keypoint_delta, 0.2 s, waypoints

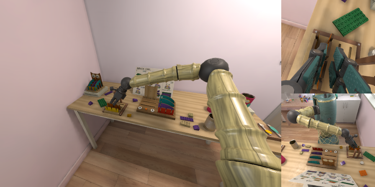R -222 478 620, -56 82 16, 26 -1 97, 16. Base. Head -8 33. Camera 571, 0 54 84, 100 0 0

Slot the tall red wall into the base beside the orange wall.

R571460489500502490504503504 B500500500 E503502
